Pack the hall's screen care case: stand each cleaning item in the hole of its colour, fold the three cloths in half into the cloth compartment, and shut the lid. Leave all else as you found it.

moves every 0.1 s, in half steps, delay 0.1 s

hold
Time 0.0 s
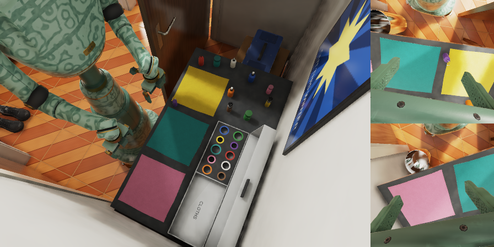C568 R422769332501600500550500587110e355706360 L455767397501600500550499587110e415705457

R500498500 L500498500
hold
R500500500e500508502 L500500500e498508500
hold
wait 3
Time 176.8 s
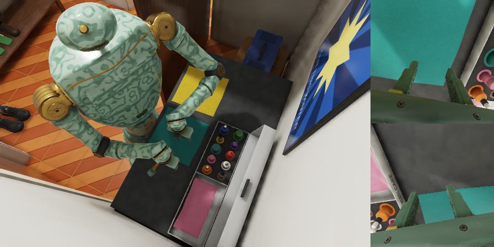C568 R471802317511599495410512542050e397770331 L486802351511599495590488458050e522751412

hold
hold
R499508522500500502500 L499508520500500502500
R501516544502500504500 L501516542500500504500
R502524562502502506500 L502524560502502506500
R500528572502502506500 L502530570504502506500
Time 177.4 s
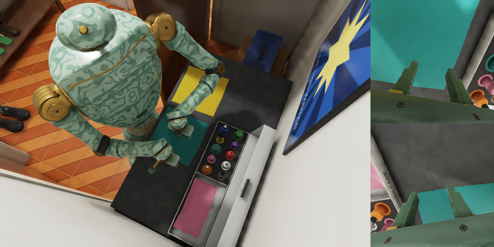C568 R471804322509599496410510542050e397771334 L486804355509599496590490458050e523751417

R501532576502502506500 L503532574504502508500
R501530576504502508500 L503532574502502508500
R501530574504502508500e509500515 L502530572502502508500
R502532570502502506500e508498500 L502532568504502506500
R501534550502500504500e506498496 L501536548502500504500
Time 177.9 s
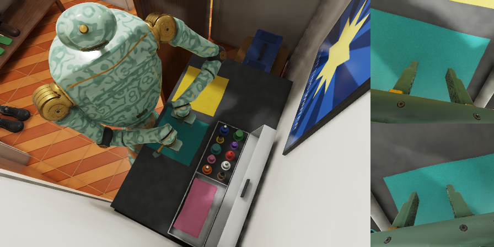C568 R471812342502600499410503544050e399772342 L487812375502600498590497456050e525750436

R500536530502500502500 L500538528502500504500
R499536512 L499534514
R498532502502500500500 L500530504500500500500
R500522498 L500522500
R500512500 L500512500
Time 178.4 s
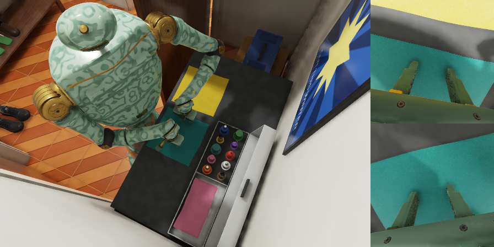C568 R471822350500600500410500545050e399771341 L487822382500600500590500455050e523751443

hold
L498502500
hold
hold
R500502500500500500497 L500502500500500500497
R500502500500500500496 L500502500500500500508
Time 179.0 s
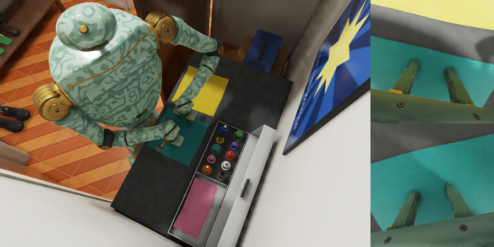C568 R471824350500600500410500544050e399771340 L487824382500600500590500456050e523751443

L498502500500500502497
R498502500500500500497
L498502500500500502497
R498502500500500500497
L496504502500500500497
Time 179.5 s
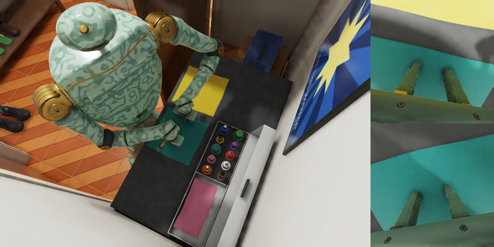C568 R471824350500600500410500544044e399771340 L487824382500600500590500456042e523751443

R500502500500500502497
L496502502502500502497
R500502500500500500497
L498504500500500502497
R498502500500500500497
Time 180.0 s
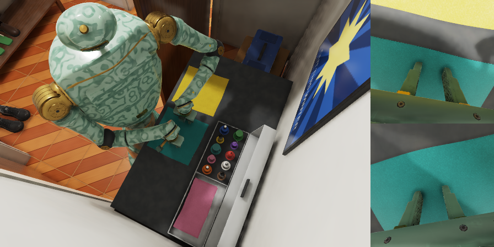C568 R472824350500600500410500544035e400771340 L487824382500600500590500456036e523751443

L498502500500500500497
R498502500500500500497
L498502502500500502497
R498502500500500502497
L498504500500500502497
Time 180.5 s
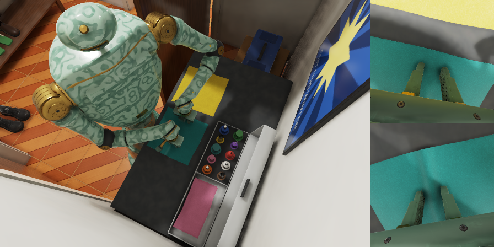C568 R471824350500600500410500544027e399771341 L487824382500600500590500456029e523751443

R500502500500500500497
L496502502502500500497
R498502500500500500497
L498504500500500502497
R498502500500500500497
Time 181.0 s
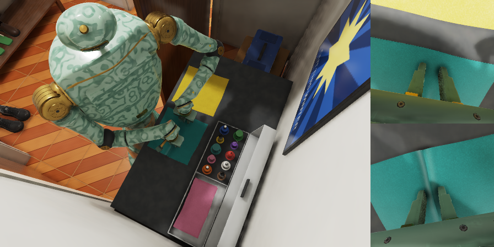C568 R471824350500600500410500544022e399771340 L487824382501600500590499455021e523751443

L498502502500500500497
R500502500500500502497
L498504500500500502497
R498502500500500500497
L498502500500500500497
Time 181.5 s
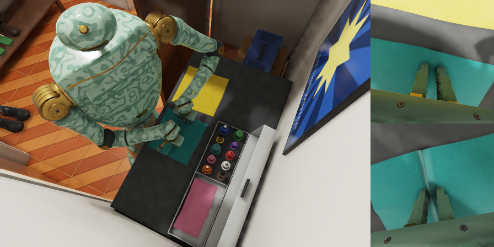C568 R471824350500600500410500544014e400771341 L487824382500600500590500455015e523751443

R498502500500500500497
L498502502500500502497
R498502500500500500497
L498504500502500500497
R500502500500500500497
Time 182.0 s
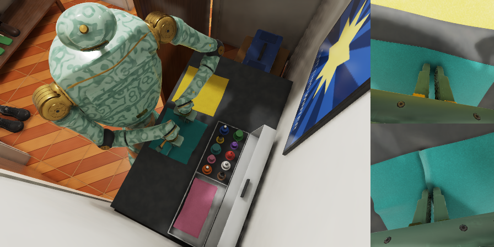C568 R471824350500600500410500544007e399771340 L487824382500600499589500455010e523751443

L498502502500500500497
hold
hold
L496494500500500502540
L496488500500500502540
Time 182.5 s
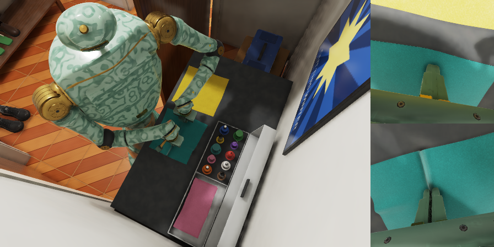C568 R471824350500600500410500544002e399771340 L487824382501600500589499455000e522751443

L500488498500500500540
L500490498500500500513
L500496500
L500502500
L500508500
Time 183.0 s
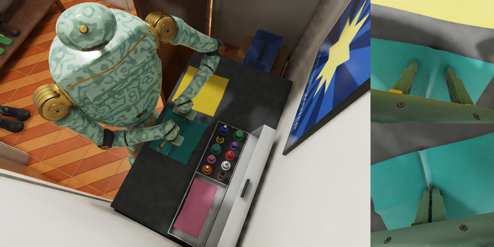C568 R471824350500600500410500544002e399771340 L487821382500600500589500455050e523751443

L500512500
L498512500
L498510500
L500506500
hold
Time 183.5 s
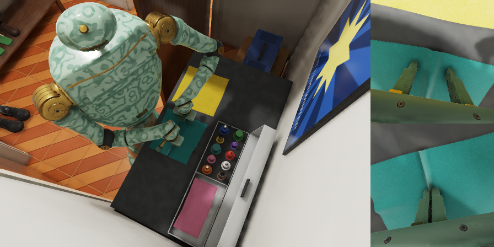C568 R471824350500600500410500544002e399771340 L487824382500600500590500455050e522751443

hold
L500506500500500502497
hold
L498506502502500502497
hold
L496506502500500502497
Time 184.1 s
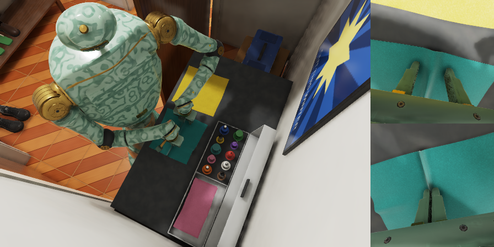C568 R471824350500600500410500544002e399771340 L487824382501600500590499456045e522751443

hold
L496506502500500502497
hold
L496506502502500502497
hold
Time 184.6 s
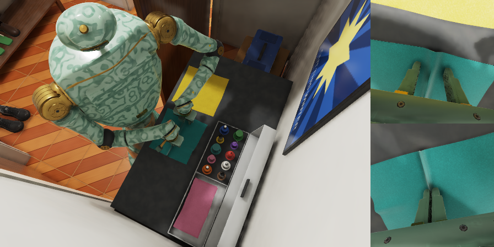C568 R471824350500600500410500544002e399771340 L487824382501600499590499456040e522752443

L498506502500500502497
hold
L496506502500500502497
hold
L496506502502500502497
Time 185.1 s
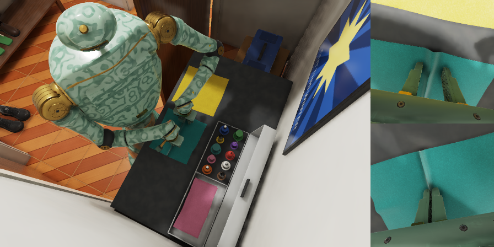C568 R471824350500600500410500544002e399771340 L487824382501600500590499456034e522751443

hold
L496506502500500502497
hold
L496506502500500502497
hold
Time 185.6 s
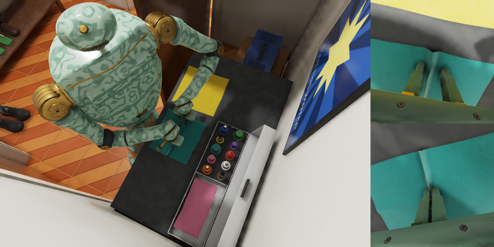C568 R471824350500600500410500544002e399771340 L487824382501600500590499455029e522752443

L496506502500500502497
hold
L498506502502500502497
hold
L498506502500500502497
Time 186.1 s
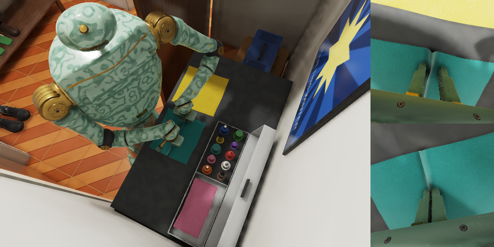C568 R471824350500600500410500544002e399771340 L487824382500600500590500455022e522752443

hold
L496506502500500502497
hold
L496506502502500502497
hold
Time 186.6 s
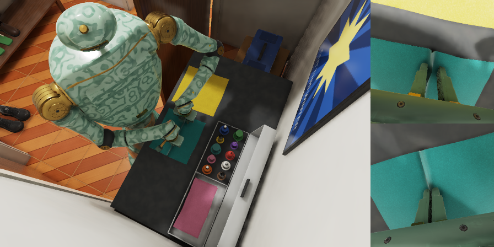C568 R471824350500600500410500544002e399771340 L487824382500600500590499456018e522751443

L496506502500500502497
hold
L496506504500500502497
hold
L496506502500500500497
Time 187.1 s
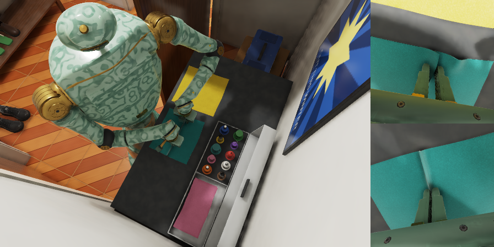C568 R471824350500600500410500544002e399771340 L487824382500600500590500456011e522751443

hold
L498506502502500502497
hold
L502506500500500500500
hold
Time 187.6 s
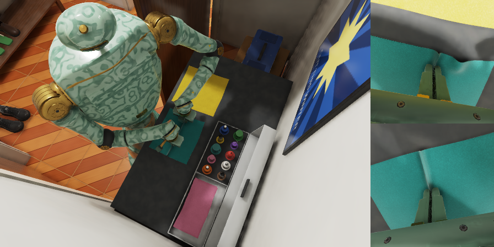C568 R471824350501600500410500544002e399771340 L486824382500600500590500456002e522752443

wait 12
R500494498500500502497 L502496500500500500497
R502482498500498502500 L502486500500498500500
R506464498 L502466500
R506448496500496498504e508496496 L502448498500498500504
R507434486498496496500e509494481 L505436488498496496500
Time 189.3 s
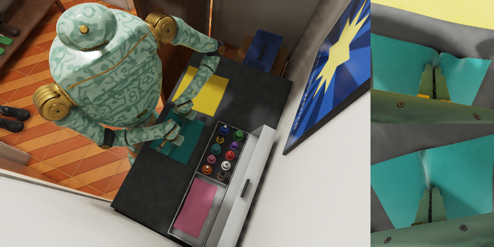C568 R472820350500600500410500544002e400771341 L487820382500600500590500456002e523750443

R510428475496498492500e509494485 L509428477498498492500
R514426467495500488500 L512424467495500488500
R516426461493500486500 L514428461495500484500
R509434453493500488500 L509436453495500486500
R503442446493500488500 L503442446495500488500
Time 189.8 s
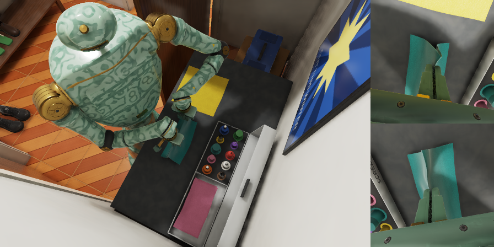C568 R475800343509599496410510542002e402770339 L490801375509600496590490458002e528746436

R496454436495500490500 L496452436495500488500
R488462429496500492500 L490462429497500490500
R483468425496500494500 L483468425498500492500
R481472423496500494500 L481470423496500494500e483492413
R481472421496500494500e478490441 L481472421496500494500e477490417
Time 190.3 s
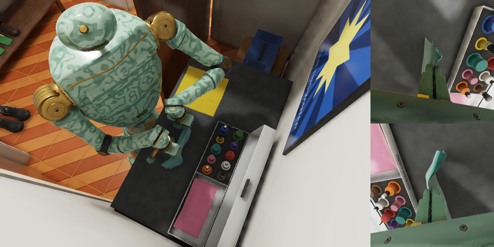C568 R473787325518598492411520541002e400769332 L488788357518598492589480459002e528744413

R481474421496500494500e469476412 L481474421498500494500e475486419
R481480419498502494500e460464396 L479480419498500494500
R481484419500500494500e459464412 L479484419496500496500
R481488419500500496500 L481488419496500496500
R481492419500500496500 L481492419496500496500
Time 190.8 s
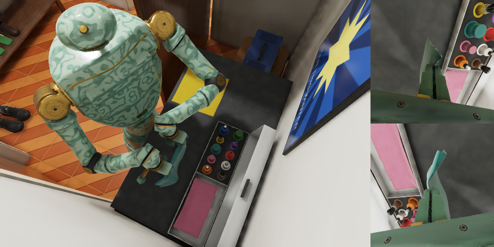C568 R468781302523597489412525540002e392763310 L483782335523597490588475459002e520741391

R481492417498500496500 L481492417
R481494417 L483494419496500498500
R491494422498500496500e495490482 L493496424496500496500
R506494432496500494500 L506496430496502494500
R528496442494500492500 L528496440494502492500
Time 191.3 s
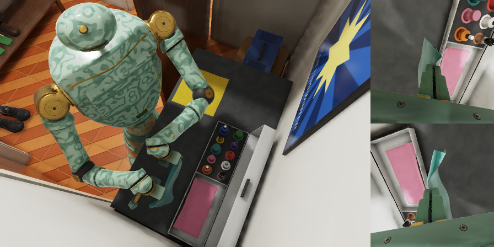C568 R464780280526596489413528540002e387758302 L479780312526596489587472460002e507738376

R549496451493502488500 L549498451491500489500
R564498460493502484500 L568500458491500487500
R574498463491500485500 L576500463491500485500
R578498465491500485500 L580500465491500485500
R578498467491500485500 L582500465491502485500
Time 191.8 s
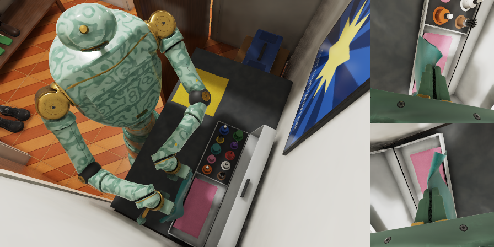C568 R478779266535592484416539539002e395754300 L492780299536592484584461462002e505735372

R578498467491500485500 L582500465491502485500
R578500467491500485500 L582500467493500486500
R574500469493500484500 L576502467493500488500
R568502472493500488500 L570504470493500488500
R559502478493500490500 L561504476493502490500
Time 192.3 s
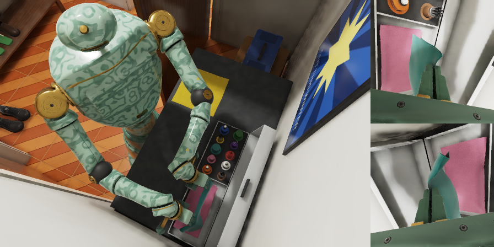C568 R499779256547585479422552536002e409747299 L514780289547586479578449464002e507730370

R547502483496500492500 L551502481496502492500
R535500486498500494500 L539502486498500492500
R525500490498500496500 L527502488498500494500
R514500497 L516502495
hold
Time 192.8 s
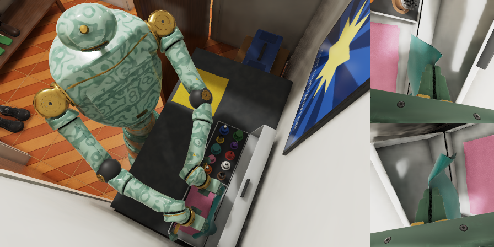C568 R511780250552582476425557534002e419738299 L526781283553582476574442466002e505727368

hold
hold
hold
hold
hold
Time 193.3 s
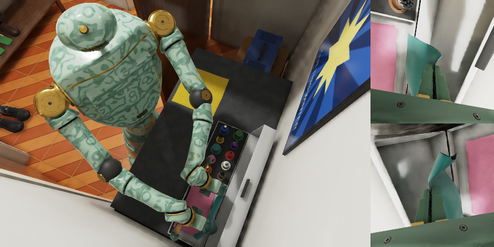C568 R512780251552582476426558534002e420738299 L526781283553581476574442466002e506727368

hold
hold
hold
hold
hold
